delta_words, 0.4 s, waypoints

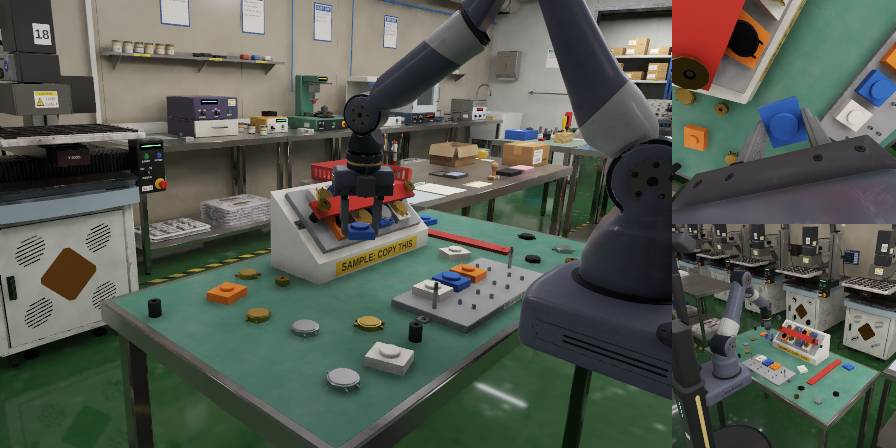R 54 276 974, -1 100 9, 99 0 11, 49. Base. Camera 404, 1 27 96, 100 -3 0

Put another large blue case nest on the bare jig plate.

R right 156 away 54 ccw 20 tipright 1 close 11 B500500500
